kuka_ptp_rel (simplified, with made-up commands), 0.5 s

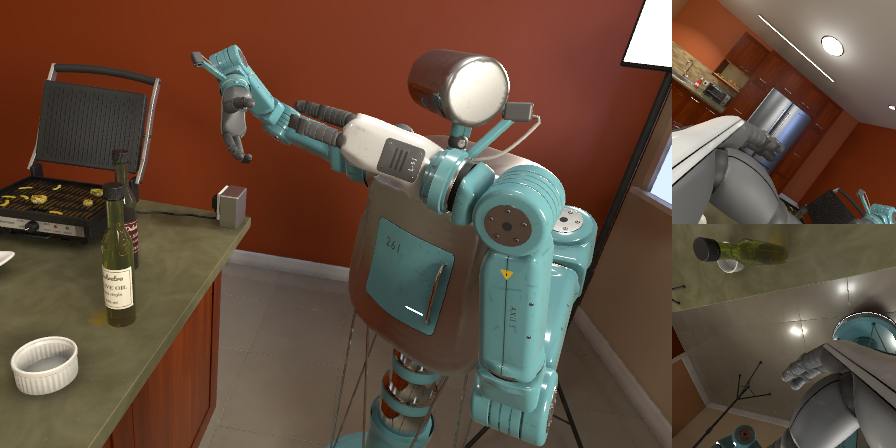R joints 79 88 -38 112 -39 81 -46, 371 -268 386, 18 98 2, 10 0 -99, 88, tips 15 -5 124, 21 98 126, 4 98 125. L joints 66 19 -2 107 93 -75 66, 446 93 481, -34 -94 -5, -92 35 -19, 96, tips 15 12 123, 21 -106 124, 4 -106 125. Torso joints 327. Camera 807 479 580, -63 -67 -39, -76 64 14

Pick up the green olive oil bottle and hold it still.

R: PTP_REL {A1 -8.51, A2 -10.22, A3 -4.31, A4 -9.27, A5 22.11, A6 5.25, A7 -4.61}
R: GRIP(87.8)
L: PTP_REL {A1 7.56, A2 -5.97, A3 -0.96, A4 -16.98, A5 10.99, A6 -6.12, A7 -14.03}
